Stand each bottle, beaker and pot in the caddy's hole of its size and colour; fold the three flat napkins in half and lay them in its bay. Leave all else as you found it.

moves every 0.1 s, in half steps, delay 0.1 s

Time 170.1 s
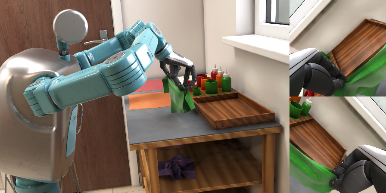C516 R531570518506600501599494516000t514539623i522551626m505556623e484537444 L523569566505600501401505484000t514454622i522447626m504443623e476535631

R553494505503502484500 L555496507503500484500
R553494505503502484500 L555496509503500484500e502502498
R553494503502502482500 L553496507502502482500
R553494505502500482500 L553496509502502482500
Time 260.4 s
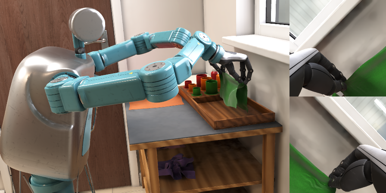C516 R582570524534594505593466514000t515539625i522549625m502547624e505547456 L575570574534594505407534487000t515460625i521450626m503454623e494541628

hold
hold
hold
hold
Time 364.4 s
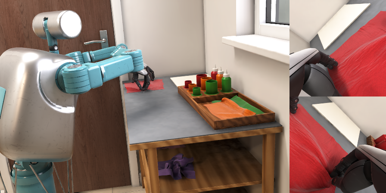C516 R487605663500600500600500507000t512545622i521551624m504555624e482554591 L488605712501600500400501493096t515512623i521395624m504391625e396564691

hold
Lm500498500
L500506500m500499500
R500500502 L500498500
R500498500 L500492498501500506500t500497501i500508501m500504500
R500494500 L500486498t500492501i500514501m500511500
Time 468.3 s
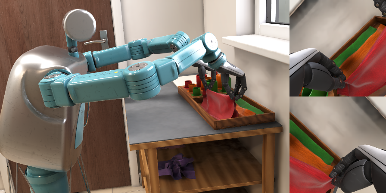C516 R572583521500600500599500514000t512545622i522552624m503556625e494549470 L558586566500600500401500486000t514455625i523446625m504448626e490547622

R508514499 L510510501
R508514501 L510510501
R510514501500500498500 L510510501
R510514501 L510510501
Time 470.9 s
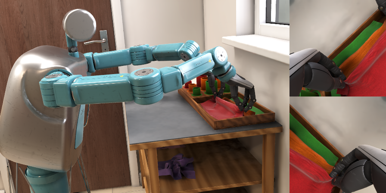C516 R580595521500600500599500515000t512545622i522552624m503556625e497555477 L568595567500600500401500486000t514455625i523446625m504448626e491553615

R506508501 L506506501
L504504500
hold
R500500500 L500502500
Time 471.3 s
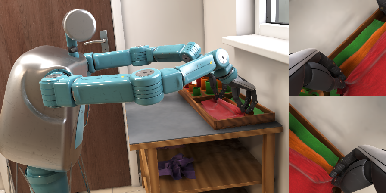C516 R581596522500600500599500515000t512545622i522552624m503556625e497556478 L569596567501600500401501486000t514455625i523446625m504448626e491553614

hold
hold
hold
R500500500500500502500t506522489i497484492m501490495 L500500500498502500500t505471485i497517492m500510494
R500502500t505506496i498496497m501499497 L500498500498502502500t503489494i498505496m500500497
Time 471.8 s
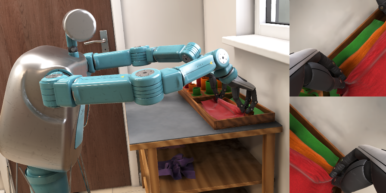C516 R581596522500600500599500515000t512545622i522552624m503556625e497556478 L569596568501600500401501486000t514455625i523446625m504448626e491553615

R502500500t503488501i499510500m501508499 L502500500t502511500i499491500m500489500
R504500500t503481502i499515501m501511500 L504500500t502519501i500487501m501487500
R506500501t504479503i499516501m501511501 L506500501t502521500i499487501m501486500
R508502503t501488502i499509501m500506501 L508500501t500513500i500493501m500493500
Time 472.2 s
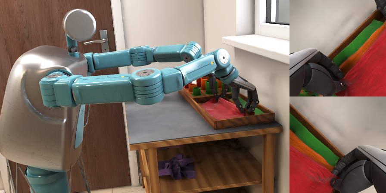C516 R582596521499600500599501515015t515533623i522563625m504564625e497556479 L570596568500600500401500486015t515467625i521436625m504437625e491553614

R510502501t500496500i499502500m500502500 L510500501t500504500i500498500
R510502501t500501500 L510502501
R510502501 L510502501
R510502501 L510502501
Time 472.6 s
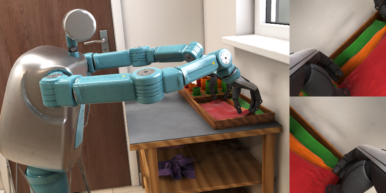C516 R584597522499600500599501515027t515526624i521568625m504568625e498556482 L572597568500600500401500486027t515474625i521432626m504432625e491554612

R508500501 L508500501
R506500501 L506500499
R504500502 L504500500
hold
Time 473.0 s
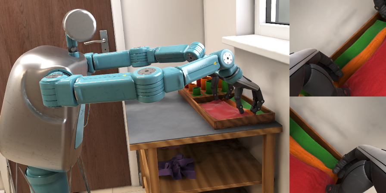C516 R586597522499600500599501515026t515526624i521568625m504568625e498556484 L573597568500600500401500486027t515474625i521432626m504432625e491554610

hold
hold
R498490500 L500492500
R496480498500502500500 L498480500
R490462497500502498500e497476486 L492462499
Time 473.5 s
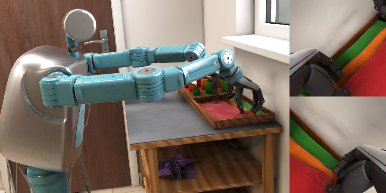C516 R585595522499600500599501515026t515526624i521568625m504568625e498555484 L573596568500600500401500486027t515474625i521432626m504432625e491553610

R484452495t500496500i500503500m500503500e494470476 L486452499t500502500i500498500m500498500
R467452493t500491500i500509500m500509500 L472452498502498500500t500507500i500493500m500493500e496468526
R453466490t500486500i500514500m500514500 L458464498t500513500i500487500m500488500
R443474487t500483500i500517500m500517500 L447474497t500517500i500484500m500484500
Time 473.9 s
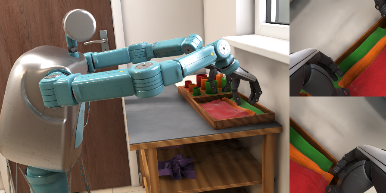C516 R579586521500600500599500514042t515519624i521576625m504576625e496550476 L567586568500600500401500486040t515480625i521425626m504426625e491547615

R437480488t500482500i500517500m500517500 L441480495500500500500t500518500i500483500m500483500
R432484486t500481500i500518500m500517500 L437484496t500518500i500483500m500482500
R430484486t500484500i500514500m500517500 L435484496t500518499i500486500m500482500
R430484486t500486499i500510500m500514500 L437484496t500515498i500486498m500485500
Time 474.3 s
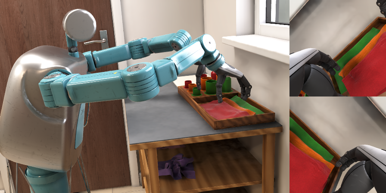C516 R567582518501600500599499514082t515498625i521596626m504595625e491549463 L556582567501600500401501486079t515500625i521406626m504406626e490545624

R432484486i500507499 L437484496i500491498e493484529
R432484486 L437486494i500494499e494482521
R432484486 L435486494e494484519
R432486486 L437484496
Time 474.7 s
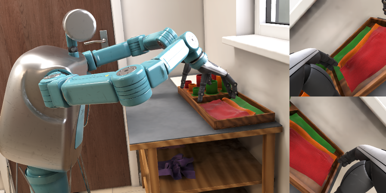C516 R550579515501600500599499514096t515488623i521606624m504606625e485548453 L541579566501600500401501486096t515512623i522394624m504394626e489542629

R432484486e471490464 L437484496
R432484486e469484467 L437484496
R432484486 L437484494
R435484488 L439484493
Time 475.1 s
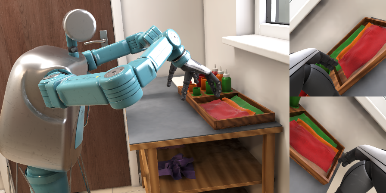C516 R536575512501600500599499514096t515488623i521606624m504606625e478546446 L528575565501600500401501486096t515512623i521394624m504394626e487539632

R439486487 L443486495e492476505
R455490490 L458490498e490470505
R471492495 L474492498e492476503
R488498497 L488498499e496488500
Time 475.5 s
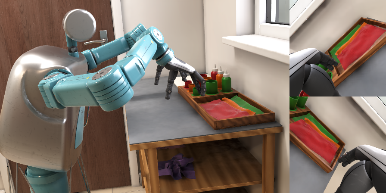C516 R526573510501600500599499514096t515488623i521606624m504606625e474545441 L519573564501600500401501486096t515512623i521394624m504394626e486534633

Le498494500
hold
hold
hold
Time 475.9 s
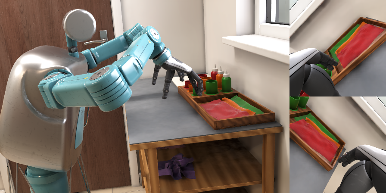C516 R525573510500600500599500514096t515488623i521606624m504606625e473545441 L518573564500600500401500486096t515512623i521394624m504394626e486534633

hold
hold
hold
hold
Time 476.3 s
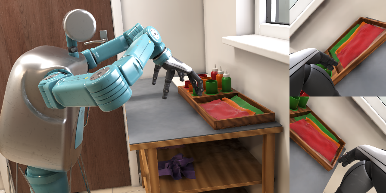C516 R525573510500600500599500514096t515488623i521606624m504606625e473545441 L518573564500600500401500486096t515512623i521394624m504394626e486534633

hold
hold
hold
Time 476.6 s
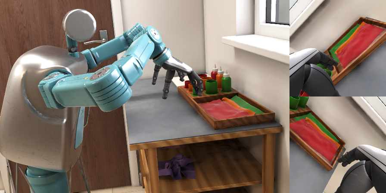C516 R525573510500600500599500514096t515488623i521606624m504606625e473545441 L518573564500600500401500486096t515512623i521394624m504394626e486534633

hold
hold
hold
hold
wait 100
done
